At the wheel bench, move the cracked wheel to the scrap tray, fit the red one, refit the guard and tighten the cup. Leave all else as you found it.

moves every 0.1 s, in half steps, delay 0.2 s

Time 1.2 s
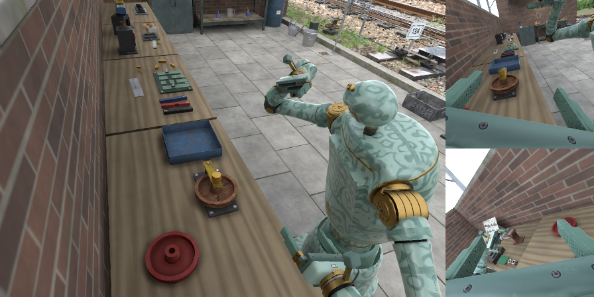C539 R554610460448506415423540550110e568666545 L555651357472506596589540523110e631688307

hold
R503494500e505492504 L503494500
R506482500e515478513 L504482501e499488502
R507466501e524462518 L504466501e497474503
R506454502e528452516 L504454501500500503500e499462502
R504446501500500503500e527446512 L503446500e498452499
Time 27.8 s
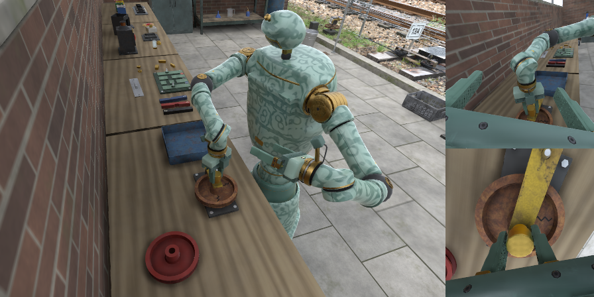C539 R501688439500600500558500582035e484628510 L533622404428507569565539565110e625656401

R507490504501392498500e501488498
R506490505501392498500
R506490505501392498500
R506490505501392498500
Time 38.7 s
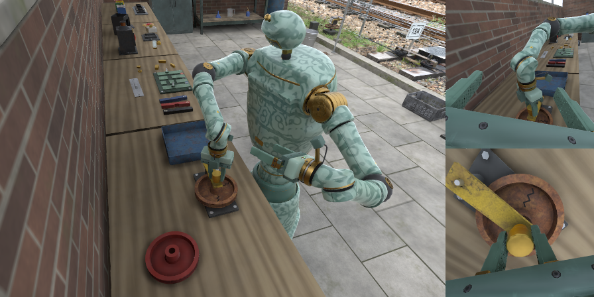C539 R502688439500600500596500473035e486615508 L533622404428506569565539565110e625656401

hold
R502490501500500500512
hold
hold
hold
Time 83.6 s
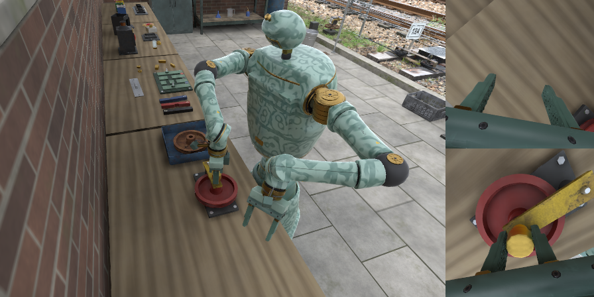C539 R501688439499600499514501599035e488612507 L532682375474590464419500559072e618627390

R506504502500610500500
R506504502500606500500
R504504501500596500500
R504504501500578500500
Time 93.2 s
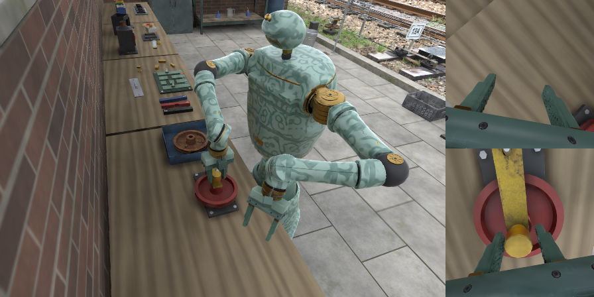C539 R502689439500600500585500552047e488612507 L532682375474590464419500559072e618627390

R502500501500390500500
R500500503500390500500
R499498502500390500500
R500498500500390500500
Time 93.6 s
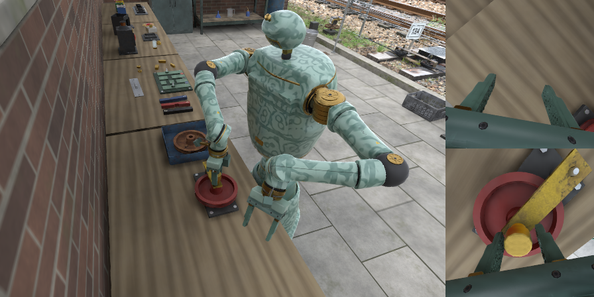C539 R502689439500600500519500598047e488612507 L532682375474590464419500559072e618627390

R500498500500392500500
R502500501498392499500
R502500501498390499500
R500500500500390500500
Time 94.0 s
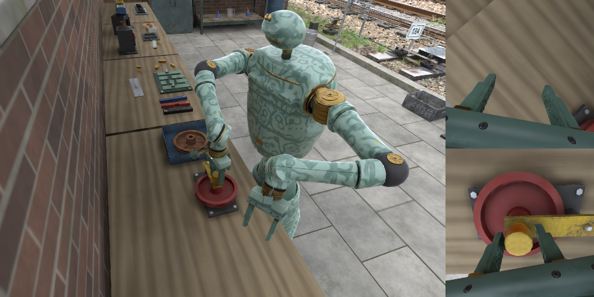C539 R502689439500600500440500580047e488612507 L532682375474590464419500559072e618627390

R500498500500390500500
R502498501500390500500
R502498501498390499500
R500500500498392499500
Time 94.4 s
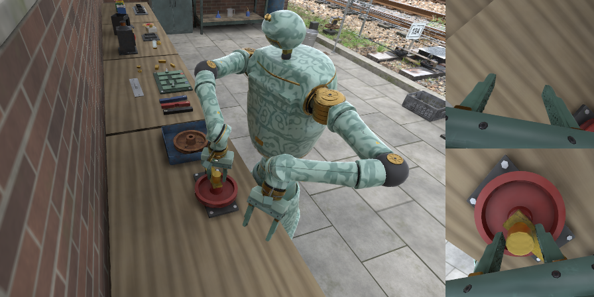C539 R502689439500600500400500509047e488612507 L532682375474590464419500559072e618627390

R500500500500392500500
R500500500500390500500
R500498500500390500500
R500498503500392500500
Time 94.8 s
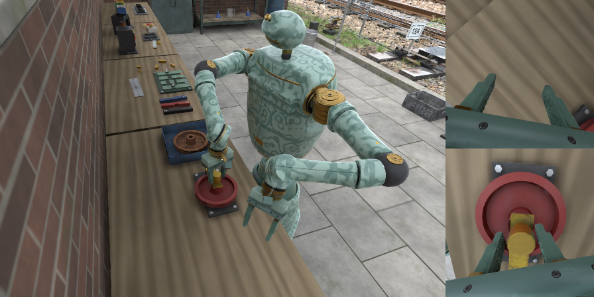C539 R502689439500600500426500432047e488612507 L532682375474590464419500559072e618627390

R500498503500390500500
R500500500501390498500
R500500500501392498500
R502500501498392499500
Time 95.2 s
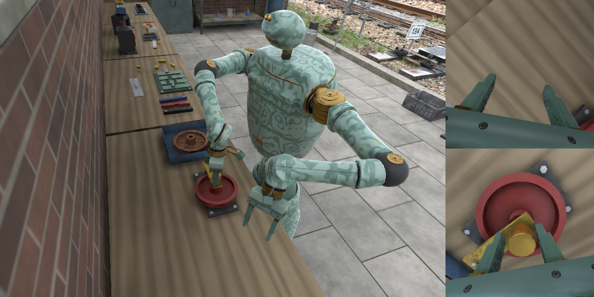C539 R502689439500600500501500400047e488612507 L532682375474590464419500559072e618627390

R502498501498390499500
R500498500500394500500
R500498500500406500500
R502500501500422500500
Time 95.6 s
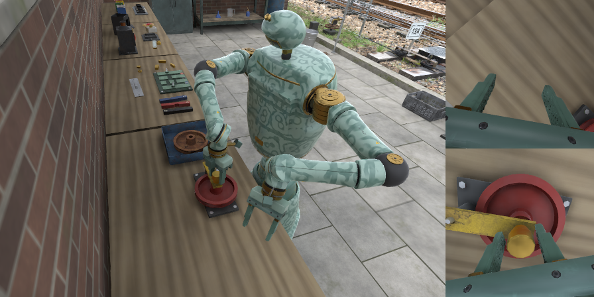C539 R502689439500600500575500433047e488612507 L532682375474590464419500559072e618627390

R502500501500456500500
R500500500500486500500
R500498500500498500500
hold
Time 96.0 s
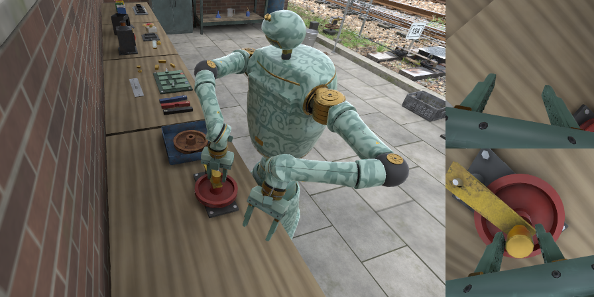C539 R502689439500600500597500474047e488612507 L532682375474590464419500559072e618627390

R502498501500500500460
R500500503500500500460
R500500503500500500460
R502500501500500500490
R502500501500506500490
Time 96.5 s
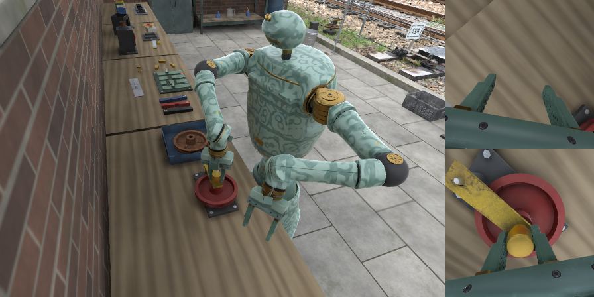C539 R502689439500600500597500474035e488612507 L532682375474590464419500559072e618627390

R502500501500532500490
R502502501500564500500
R502502501500588500500
R502504501500602500500
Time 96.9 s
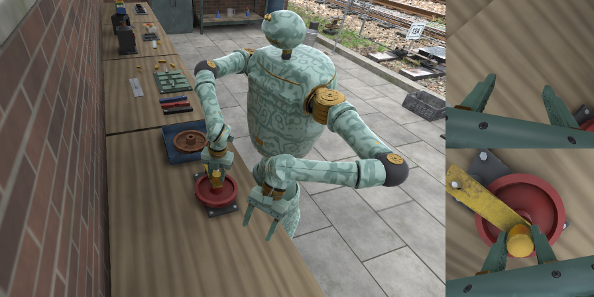C539 R502689439500600500593500464035e488612507 L532682375474590464419500559072e618627390

R500504503502608501500
R500504503502610501500
R500504503502610501500
R499504504502610501500
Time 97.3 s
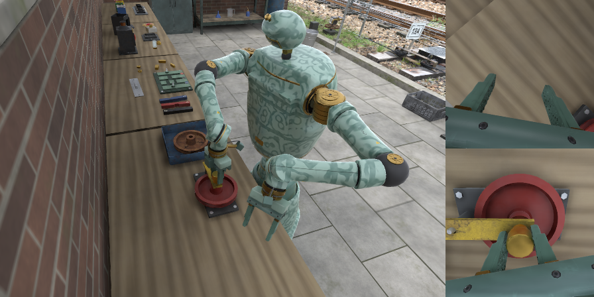C539 R502689439500600500546500411035e488612507 L532682375474590464419500559072e618627390

R499504504502610501500
R499504504502610501500
R500504506502610501500
R499504507503610500500
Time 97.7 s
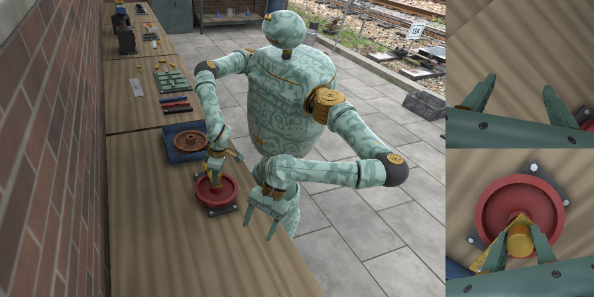C539 R502689438500600499465499406035e488612507 L532682375474590464419500559072e618627390

R499504507503610500500
R501504508503612500500
R501504508503612500500
R504504508503610500500
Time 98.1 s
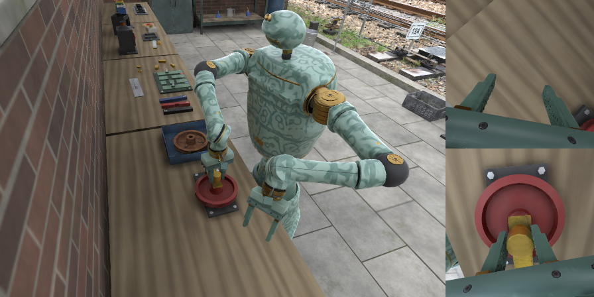C539 R502689438500600499407500463035e488612507 L532682375474590465419500559072e618627390

R504504508503610500500
R504504508503610500500
R504504508501610498500
R505504507501610498500
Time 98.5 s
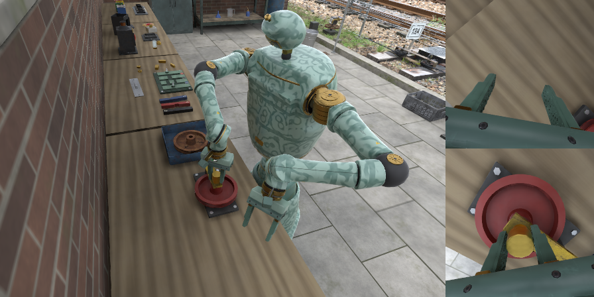C539 R501689438499600499410500545035e488613507 L532682375474590465419500559072e618627390

R505502507501610498500
R505502507501610498500
R506502505501610498500
R506502505501610498500
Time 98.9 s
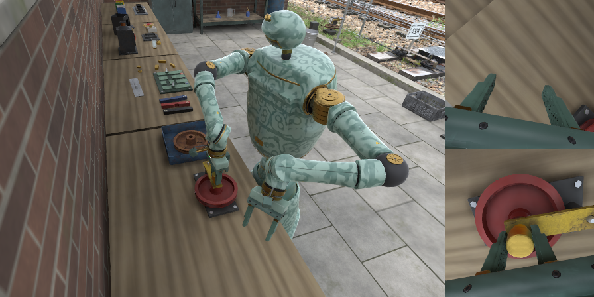C539 R501689438499600499473501596035e488613507 L532682375474590464419500559072e618627390

R506502505501610498500
R507502504501610498500
R506502502500610500500e503500497
R506502502500606500500
